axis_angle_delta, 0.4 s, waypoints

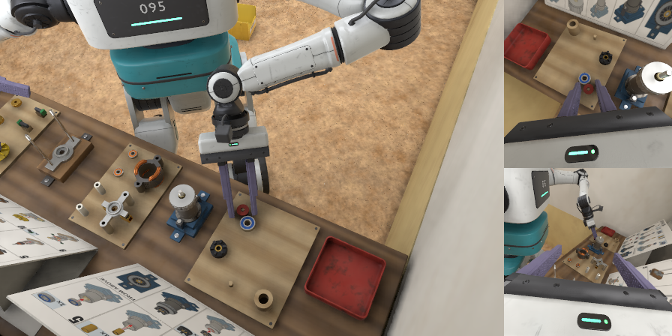R 304 -285 223, 20 91 -36, 98 -17 11, 128. L 466 111 29, 56 -2 -83, -4 -100 0, 35. Camera 842 119 788, -53 3 -85, 14 99 -6

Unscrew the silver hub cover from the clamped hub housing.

right position: 0.0 0.0 0.0
left position: 0.0 0.0 0.2; rotation: -0.24 0.87 -0.42 0.3; gripper: 6.3
